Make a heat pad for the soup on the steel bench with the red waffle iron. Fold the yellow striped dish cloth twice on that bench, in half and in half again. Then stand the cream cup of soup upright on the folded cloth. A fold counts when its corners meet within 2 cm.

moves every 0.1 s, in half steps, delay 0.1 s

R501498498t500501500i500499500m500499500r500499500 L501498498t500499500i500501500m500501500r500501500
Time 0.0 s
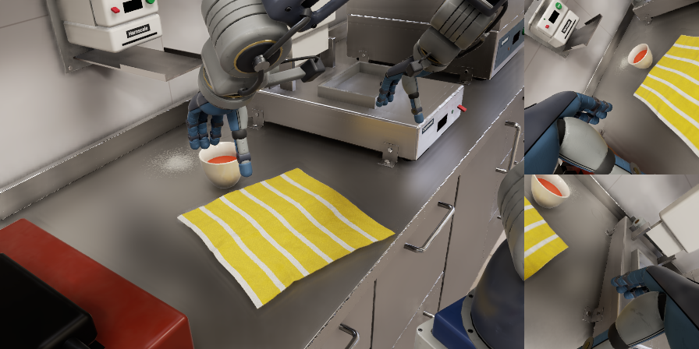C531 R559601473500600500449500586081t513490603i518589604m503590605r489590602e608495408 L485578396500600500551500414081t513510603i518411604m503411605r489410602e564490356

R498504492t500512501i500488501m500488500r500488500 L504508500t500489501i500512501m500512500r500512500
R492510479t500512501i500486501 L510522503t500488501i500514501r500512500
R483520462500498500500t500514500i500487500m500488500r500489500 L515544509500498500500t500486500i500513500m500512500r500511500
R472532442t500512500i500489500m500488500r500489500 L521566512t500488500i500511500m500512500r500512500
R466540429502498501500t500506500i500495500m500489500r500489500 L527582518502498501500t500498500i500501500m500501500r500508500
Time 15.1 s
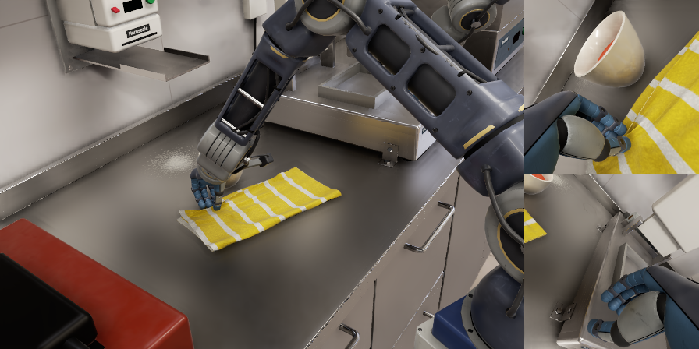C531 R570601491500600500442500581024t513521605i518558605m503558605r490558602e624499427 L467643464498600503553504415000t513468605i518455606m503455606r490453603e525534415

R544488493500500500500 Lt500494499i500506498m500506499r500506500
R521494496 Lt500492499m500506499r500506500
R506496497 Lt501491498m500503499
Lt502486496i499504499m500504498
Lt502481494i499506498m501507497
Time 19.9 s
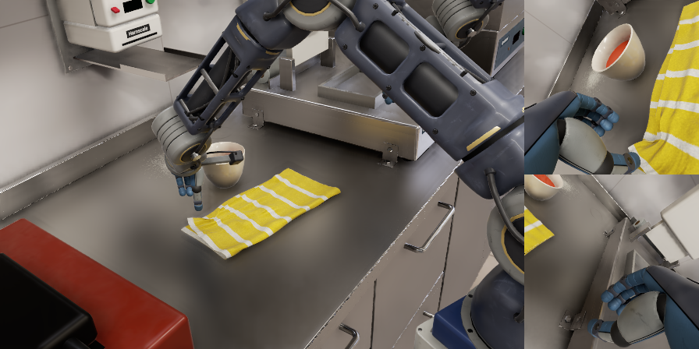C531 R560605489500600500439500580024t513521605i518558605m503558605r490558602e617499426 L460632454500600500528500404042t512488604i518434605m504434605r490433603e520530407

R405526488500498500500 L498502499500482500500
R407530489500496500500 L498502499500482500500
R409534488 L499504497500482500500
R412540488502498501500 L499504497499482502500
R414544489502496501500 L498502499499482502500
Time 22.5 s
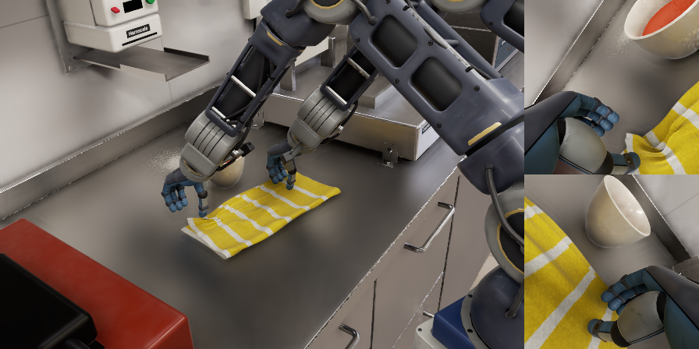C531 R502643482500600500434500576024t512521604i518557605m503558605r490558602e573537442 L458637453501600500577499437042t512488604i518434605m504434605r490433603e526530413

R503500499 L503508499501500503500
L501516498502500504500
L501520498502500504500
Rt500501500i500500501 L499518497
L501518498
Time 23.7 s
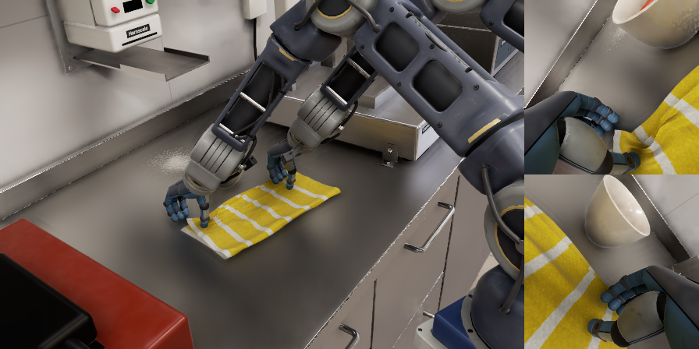C531 R502643482500600500434500576023t513522604i518557606m503557605r490558602e573537443 L458643453498600502577502437041t512488605i518434605m504434605r490433603e529537420

L506500494501500503500t500495500i500505500m500505500r500506500
Ri500502500 L508500495504500505500t500496500i500505500m500505500r500506500
L508500495504500505500t500496500i500505500m500505500r500506500
L509500493506500506500t500496500i500505500m500505500r500506500
L509500493505500508500t501496500i500505500m500505500r500506500
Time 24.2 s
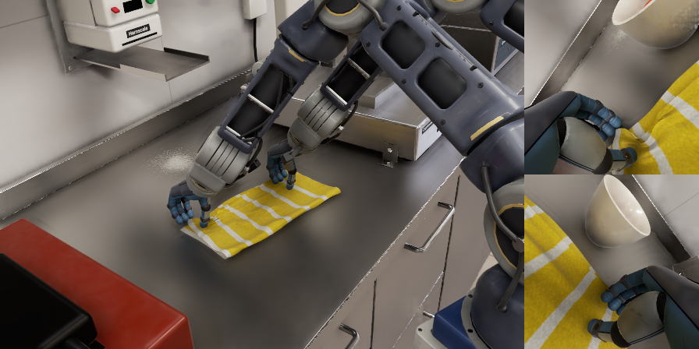C531 R502644482500600500434500576024t513521604i518557605m503557605r490558602e573537443 L459643452496600504577506437027t512482604i518442605m504443605r490443603e532538422

L507500492505500508500t501496500i500505500m500505500r500506500
L506500494505500508500t500496500i500505500m500505500r500506499
L508500495t500496500i500505500m500505500r500506499
L508500495t500496500i500505500m500505500r500506500
L506500494t500496500i500505500m500505500
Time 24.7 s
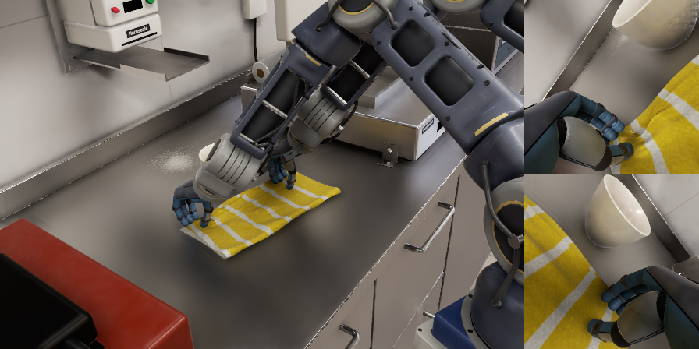C531 R502644482500600500434500576024t513521604i518558605m503557605r490558602e573537443 L460643451490599507577512437012t512475604i518450605m504450605r490452602e537540426

L506498494t500496500i500505500m500505500r500505500
L508498495499500497500t500496500i500506500m500505500r500506500
L508496495t500496500i500506499m500505499r500506500
L505496496498500496500t500496500i500507498m500505499
Lt500496500m500505500
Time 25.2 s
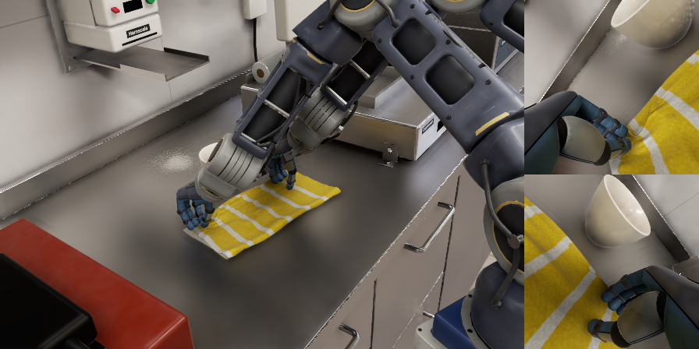C531 R502644482500600500434500576024t513521604i518558605m503557605r490558602e573537443 L462643450492599507577510437000t512469604i518458605m504458605r489460603e537539426

L499496497498500499500t500495500
L501498498t500494500
Lt500493500
Lt500491499
Lt501493498i499501500m500502499
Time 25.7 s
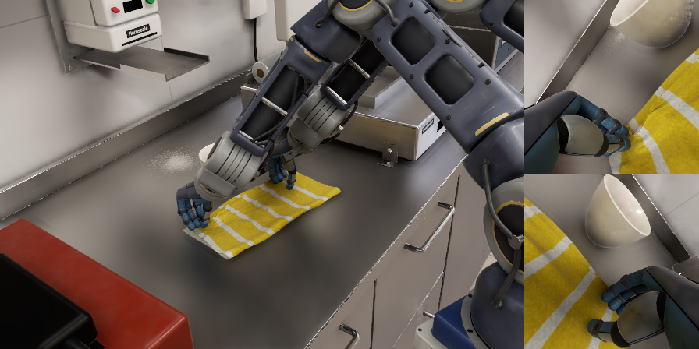C531 R502644482500600500434500576024t513521604i518558605m503557605r490558602e573537443 L461643450493600505577509437000t512467606i518459605m503461606r489462602e537538425

Lt501488496i499504498m500504498
Lt502484494i499508497m500505497
Ri500501501
Lt502485495
Rt500499501
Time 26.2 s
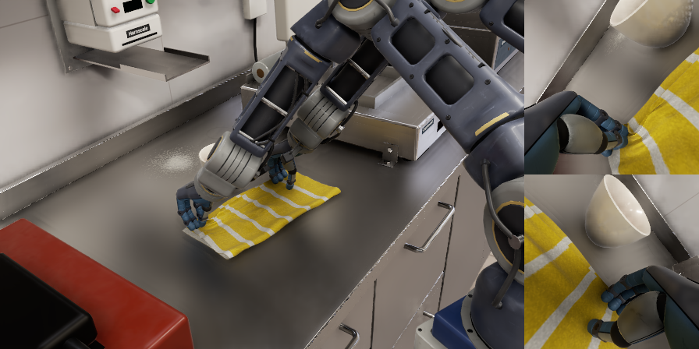C531 R502643482500600500434500576024t513521604i518557605m503557605r490558602e573537443 L461643450493600505577509437000t511463605i518459605m502461606r489462602e537538425

hold
hold
Li498508497
Rt500499500
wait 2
Ri501502500
Rt500499499
hold
Ri500501500
hold
Rt500500501
Rt500502500i500499500r500494500 L501492498500502500500t503486495m502504498
Rt501506499i500496499m500499500 L501480498498508499500t503495498i500500499m501498499r499493501e485476477
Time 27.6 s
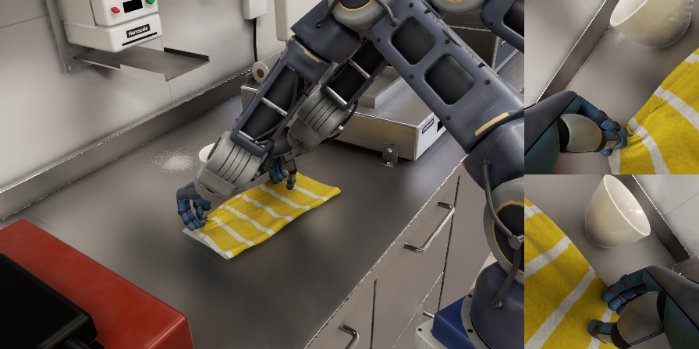C531 R502644482500600500435500576024t513520604i518557605m503557605r490558602e573537443 L461643450493600505577509437000t510463605i517459605m502461606r489462602e537538425

Rt501510498i499494499m500497500r500495500 L510472499496516495500t502500499i501498500m501496499r500493500e481464465
Rt500506499m500498500 L530474501494526494500t502514499i501484500m500481501r500480501
Rt500501500i500498500r500498500 L546484504492530493500t502524500i501472500m500473501r500474500
Rm500499500r500497500 L546492504494526494500t501535500i500471501m500468500r500471500
L535496500496518495500i500477500r501481499
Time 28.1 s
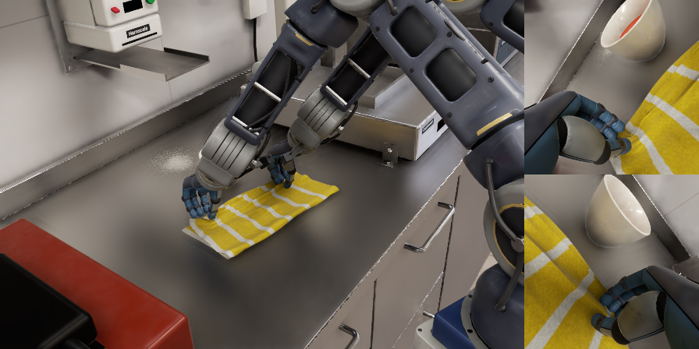C531 R502644482500600500434500576013t513528603i517552604m503555605r490552602e573537443 L467638450498600502565503424019t513475605i518444606m503443607r489442604e535530419

Rt500498501 L519498500i500488499m500487498r501487499
Ri500501501 Lr500494499
hold
Rr500499500
L502500501500496500500
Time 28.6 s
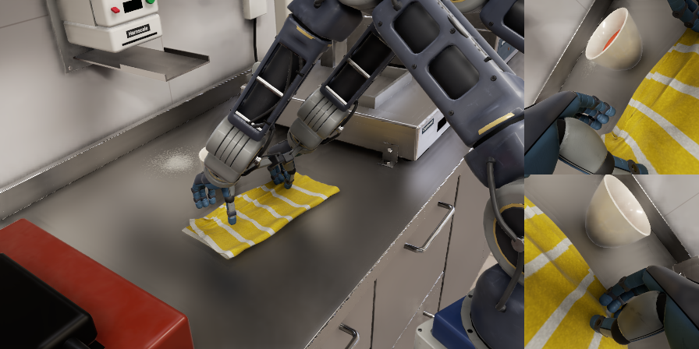C531 R502644482500600500434500576014t513526604i518552605m503554605r490549602e573537443 L472638451500600500559500419068t513501605i518421605m503420605r489420602e535529418

Rr500499500 L508506507500484500500
L514510511500472500500
L516514512500470500500
L513516510500476500500
R502500497 L507520504500488500500
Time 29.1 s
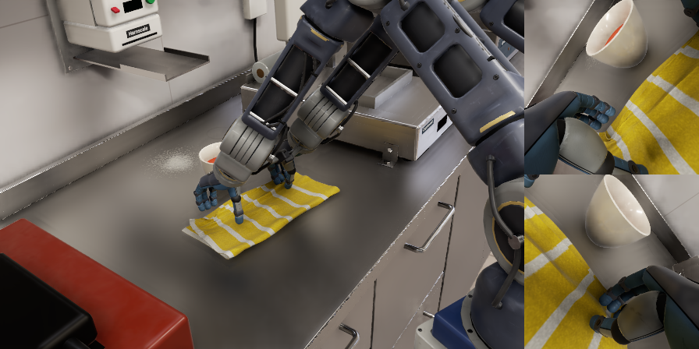C531 R502644482500600500435500576014t513526604i518552605m503554605r490548602e573537443 L474640453500600500571500430069t513501605i518421605m503420605r489420602e540530422

R499500490t499499500i500501500 L504522505498494503500
L504516505
Lt500502500i500497500m500498501r500497500
L504506500495498509500
Rm500499501 L505504499495500509500t500504500i500496500m501496500r500495500
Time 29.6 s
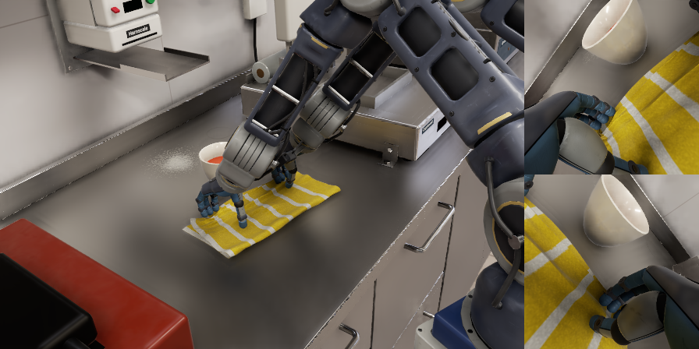C531 R503644483499600500434499575014t513526604i518551605m503554604r490548602e573537443 L474643453503600503574499433070t513502605i518420605m503419605r489419602e539532423

L506504497495502509500r500497500
L508504495496502507500t500505500i500496500m500494500r500496500
L506502494498502508500m500495500
L505502496499504506500m500496500
Lt500502500
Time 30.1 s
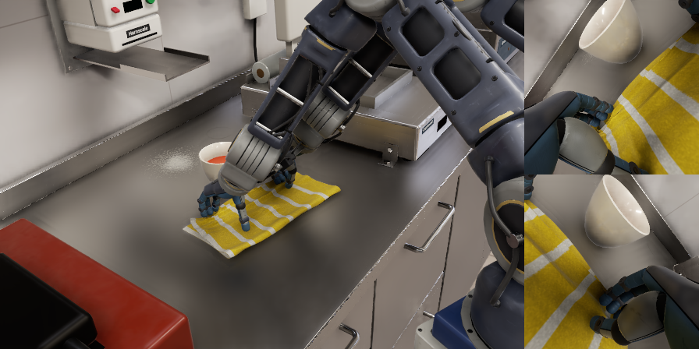C531 R503644482499600500434500575014t513525604i518552605m503553605r490548602e573537443 L475644452501600502572501430081t513507604i518413605m503413605r489413602e541534425

L502500497t500502500
hold
hold
hold
L501488498
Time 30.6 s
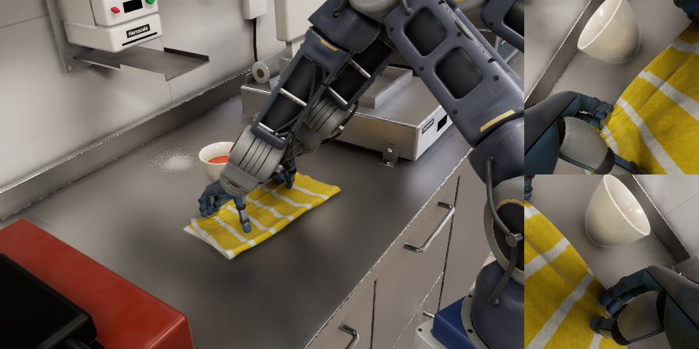C531 R502644482500600500434500575014t513525604i518552605m503553605r490548602e573537443 L475644452499600502571501430081t513509604i518413605m503411605r489413602e542534425

L498474499499502502500m500500501e496478484
Rr500499500 L477466507501504503500m500501500
L455468517501504503500t500499500m500502500
L434480526503504502500
L422490530503506502500
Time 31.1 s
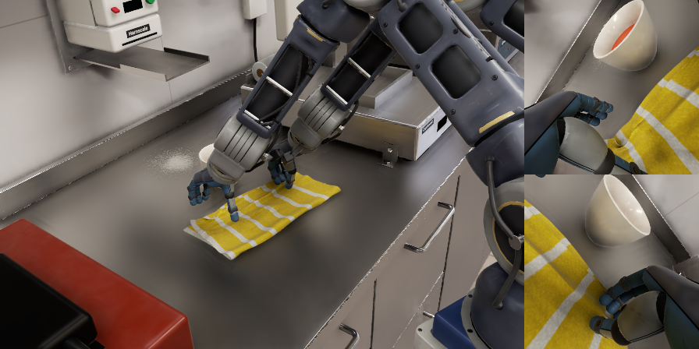C531 R503644482500600500434500576015t512525604i518552605m503553605r490547602e573537443 L468638455498600502569503428081t513508604i518413605m503412605r489413602e538530421

L423496529502506504500
L433494528502506504500
L450496522
L467498513502502501500
L485496505
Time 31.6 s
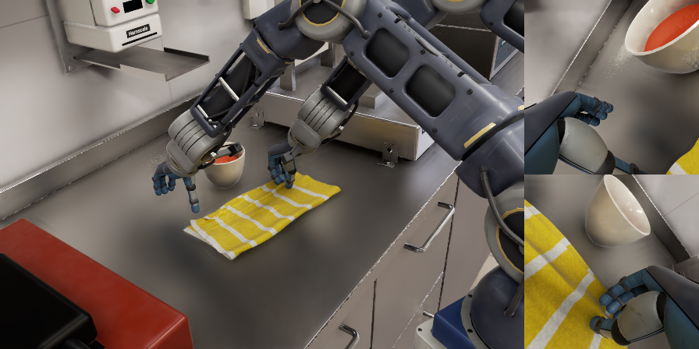C531 R502644482500600500434500576015t512525604i518552605m503553605r490547602e573537443 L450637462496600504566505425081t513508604i518413605m503413605r489413602e524537417

hold
L501498498
hold
L501498498
hold
L501502498
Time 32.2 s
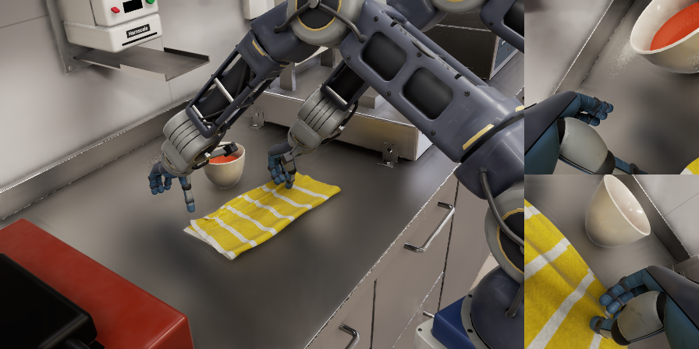C531 R502644482500600500434500576015t512525604i518552605m503553605r490547602e573537443 L449637463496600504565506425081t513508604i518413605m503413605r489413602e523539417

L502512497
L503520495
L503520495
L502520497
L501518498
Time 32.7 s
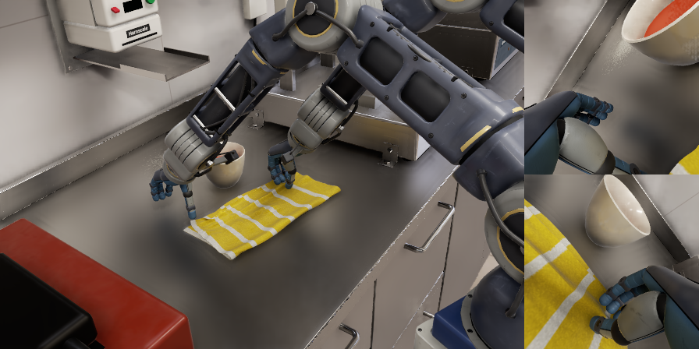C531 R502644482500600500434500576015t512525604i518552605m503553605r490547602e573537443 L449641462496600504565506424081t513508604i518413605m503413605r489413602e522541418

L501510498
L501502498
L498500496
L491500492
L484500488
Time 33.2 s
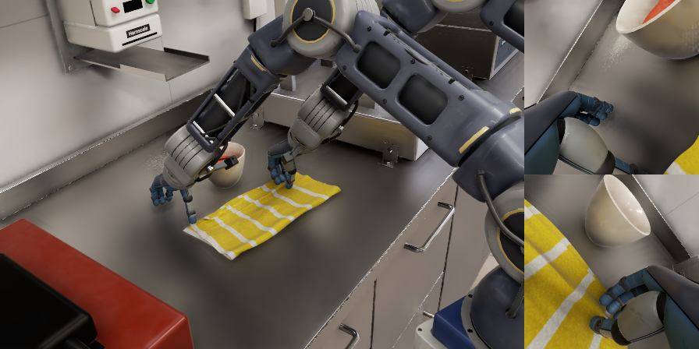C531 R502644482500600500434500576015t512525604i518552605m503553605r490547602e573537443 L449644462496600504565506425081t513509604i518413605m503413605r489413602e521543418

L482500487
L483500485
L484500484
L488500488t498498500
L494500494
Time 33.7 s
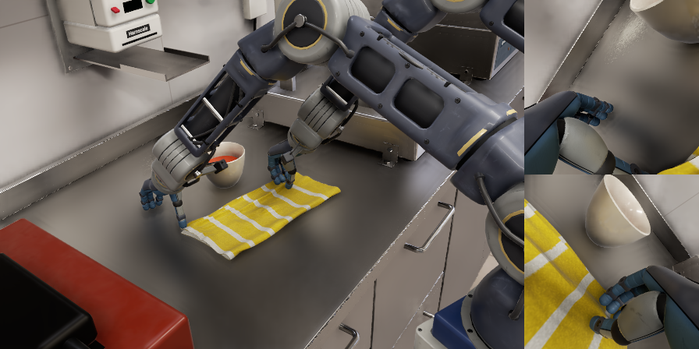C531 R502644482500600500434500576015t512525604i518552605m503553605r490547602e573537443 L444644458496600504566505425081t514509603i518413605m503413605r489413602e518544416

Lt498498500
Lt498498500
Lt498498500
R501498498t500499500i500501500m500502500r499502501 L501492498502504501500t498497500
R501492498500498500500t500494501i500507501m500507501r499509501 L501480498500514500500t499496500
R501484498500494500500t500489501i500512501m500512501r500517500 L498460496500526500500t499498501
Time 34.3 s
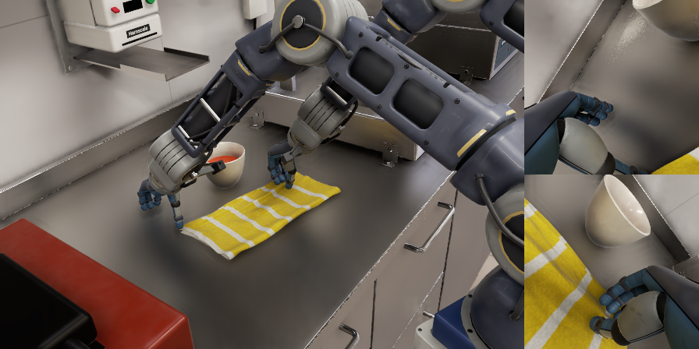C531 R502643482500600500434500575016t512525604i518553605m503554605r489548602e573537443 L443643458497600504564506423081t512506603i518413605m503413605r489413602e518544416

R503474499500492500500t500488500i500513500m500512500r501513500 L492442490499536502500t501502501
R505466499500490500500r501510500 L482440480497544501500
R510460499500490500500r500506500 L471450467498546499500t501502500
R519458500500486500500i500501500 L463458457498546499500
R532460498500484500500 L460462453498548499500
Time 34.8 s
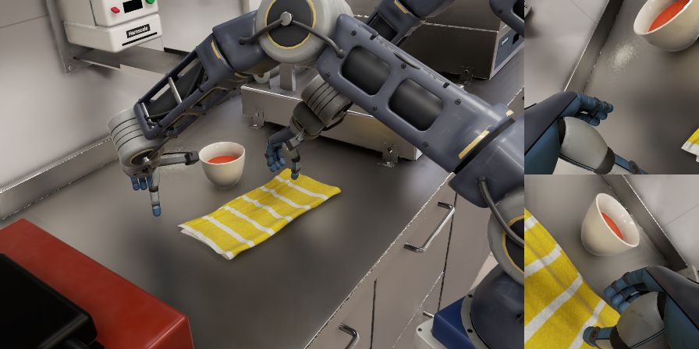C531 R504635482500600500428500569042t512512604i518567605m503567605r490566603e576532441 L438630453498600504531504405081t512508604i518413605m503413605r489413602e513542409

R538464499500484500500 L460462453497548498500
R538468499500486500500 L460464453497548498500
R533474499500488500500 L463468457498542499500
R524482498500492500500 L470472464500534500500
R518488497500494500500 L475474471500530500500
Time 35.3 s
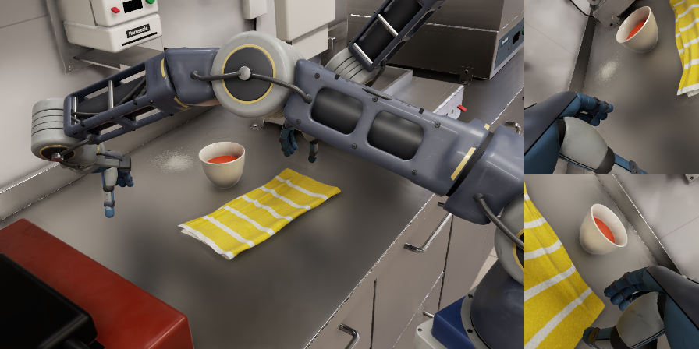C531 R512627482500600500419500559042t512512604i518567605m503567605r490567602e585523441 L427621441500600501489501401081t512508604i518413605m503413605r489413602e498553397

R515490497500496500500 L478478475498526499500
R513492498499496502500 L486484480497520501500e458604445
R510492499 L498490487e476568462
R508494498500498500500 L501492494502502501500e492526486
L504496500
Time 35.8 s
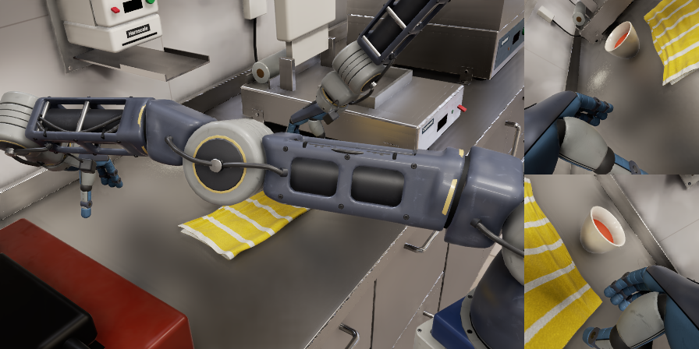C531 R515625482500600500417500556042t512512604i518567605m503567605r490567602e588521441 L423617435500600500471500404081t512508604i518413605m503413605r489413602e488574384

hold
hold
R503498499 L503496499e500504500
hold
hold
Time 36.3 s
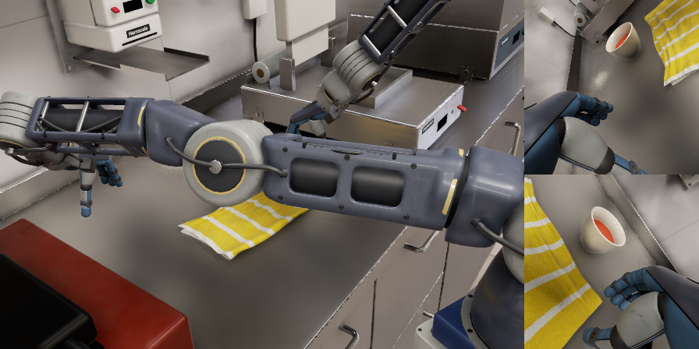C531 R515625482500600500417500556042t512512604i518567605m503567605r490567602e588520441 L423617436500600500471500404081t512508604i518413605m503413605r489413602e488574384

hold
hold
R501502498 L506502506502496501500e513452529
R501506498502500501500 L514506511502492501500
R502508497e499506506 L519506511500490500500
R503514495e511514525 L526516520500484500500
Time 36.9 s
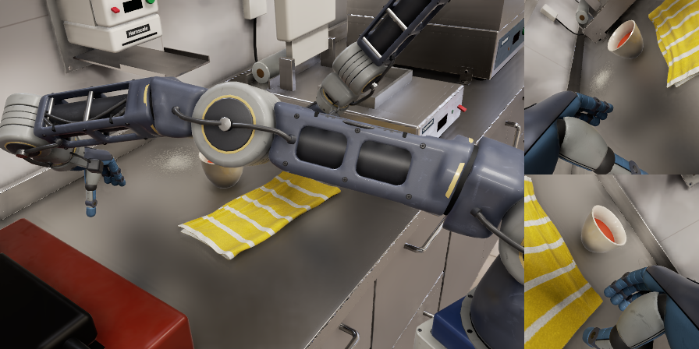C531 R515626482500600500417500556042t512512604i518567605m503567605r490567602e588521441 L424618438500600501475501403081t512508604i518413605m503413605r489413602e491565389

R501524494502500504500e527528549 L536526533502474501500
R500532496503500506500 L548530545504468500500
R499536495505500508500 L551536547504464500500
R500536493505500508500 L552538549503462499500
R500532493503500506500 L552538549503462499500
